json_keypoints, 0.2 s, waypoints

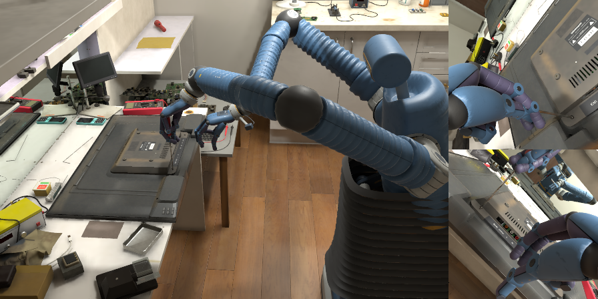R 767 -16 87, 34 5 -94, 93 13 34, 35, tips 15 17 144, 24 66 142, 7 66 142, -8 32 70. L 863 98 173, -2 19 -98, -99 -11 0, 0, tips 17 -50 142, 23 -36 139, 6 -45 142, -9 -36 58. Camera 534 1427 952, 10 -85 -52, -99 -10 -3
{"right": {"points": [725.7, -21.7, 199.4, 741.2, -19.5, 77.4, 791.9, -12.3, 96.1], "thumb": [15.2, 16.6, 144.4], "index": [23.6, 66.2, 142.3], "middle": [6.7, 66.0, 141.7], "ring": [-8.4, 31.6, 70.0]}, "left": {"points": [865.8, 74.7, 290.6, 852.9, 96.5, 172.9, 872.8, 98.7, 172.8], "thumb": [16.5, -50.4, 142.5], "index": [23.5, -36.1, 139.4], "middle": [5.9, -45.5, 141.7], "ring": [-8.8, -36.0, 57.6]}}

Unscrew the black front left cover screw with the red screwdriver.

{"right": {"points": [725.6, -21.6, 199.3, 741.0, -19.6, 77.2, 791.8, -12.5, 95.9], "thumb": [15.3, 16.7, 144.4], "middle": [6.6, 65.6, 141.9], "ring": [-8.3, 31.4, 69.8]}, "left": {"points": [858.3, 87.6, 286.0, 854.7, 112.7, 168.3, 873.7, 106.3, 168.0], "thumb": [17.4, -73.5, 134.6], "index": [17.8, -27.6, 134.7], "middle": [3.7, -23.4, 127.9], "ring": [-8.8, -35.8, 58.2]}}
